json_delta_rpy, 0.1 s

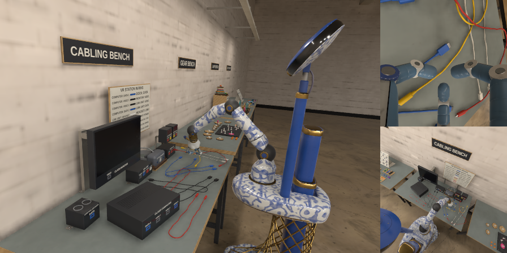R 558 -226 79, 4 -55 -84, -83 -49 28, 24, tips 0 -20 133, 18 10 133, -17 10 132. Base. Camera 105 1380 702, 29 -93 -24, -95 -31 6

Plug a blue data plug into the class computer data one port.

{"arm": {"position": {"x": 0.9, "y": -2.0, "z": -6.9}}}
